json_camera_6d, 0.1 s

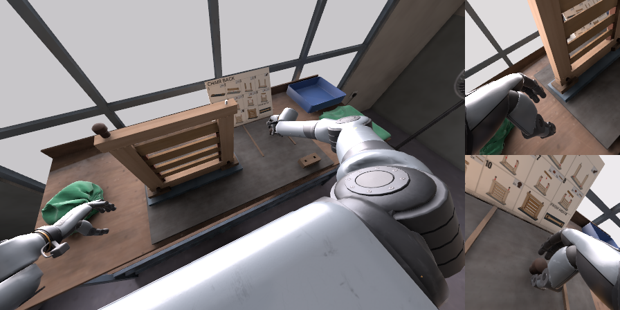R 245 -156 960, 0 57 82, -6 -82 57, 44, tips 17 17 124, 26 77 125, 6 77 124, -13 40 67. L -437 224 539, 24 48 84, 17 83 -53, 56, tips 17 -10 124, 27 -82 125, 6 -83 125, -16 -83 121. Base. Head -24 55. Camera 742, 0 -57 -82
{"right": {"position": [0.245, -0.156, 0.960], "rotation": [-0.998, 0.051, -0.035, -0.062, -0.820, 0.569], "gripper": 0.044, "thumb": [0.017, 0.017, 0.124], "index": [0.026, 0.077, 0.125], "middle": [0.006, 0.077, 0.124], "ring": [-0.013, 0.040, 0.067]}, "left": {"position": [-0.437, 0.224, 0.539], "rotation": [0.955, -0.272, -0.118, 0.172, 0.832, -0.527], "gripper": 0.056, "thumb": [0.017, -0.010, 0.124], "index": [0.027, -0.082, 0.125], "middle": [0.006, -0.083, 0.125], "ring": [-0.016, -0.083, 0.121]}, "base": [0.000, 0.000, 0.000], "head": [-0.418, 0.960]}

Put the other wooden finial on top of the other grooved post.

{"right": {"position": [0.245, -0.156, 0.960], "rotation": [-0.998, 0.051, -0.035, -0.062, -0.820, 0.569], "gripper": 0.033, "thumb": [0.017, 0.023, 0.124], "index": [0.025, 0.072, 0.125], "middle": [0.006, 0.072, 0.124], "ring": [-0.013, 0.040, 0.067]}, "left": {"position": [-0.437, 0.224, 0.539], "rotation": [0.955, -0.272, -0.118, 0.172, 0.832, -0.527], "gripper": 0.056, "thumb": [0.017, -0.011, 0.124], "index": [0.027, -0.082, 0.125], "middle": [0.006, -0.083, 0.125], "ring": [-0.016, -0.082, 0.121]}, "base": [0.000, 0.000, 0.000], "head": [-0.417, 0.960]}
